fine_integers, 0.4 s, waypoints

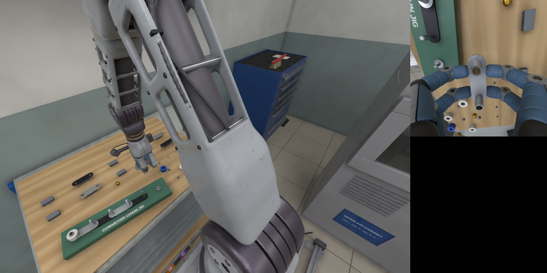R 704 -37 91, 1 -1 -100, 99 -13 1, 19, tips 18 -19 130, 18 16 130, -18 17 130, -18 -18 130. Base. Camera 242 127 604, 51 -57 -65, -74 -67 0
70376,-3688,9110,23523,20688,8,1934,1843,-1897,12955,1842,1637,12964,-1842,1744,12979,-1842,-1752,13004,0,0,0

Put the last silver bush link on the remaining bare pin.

63208,-26,7948,24171,20003,48,447,1843,-1519,12797,1842,832,12585,-1842,829,12572,-1842,-788,12515,-3,0,0
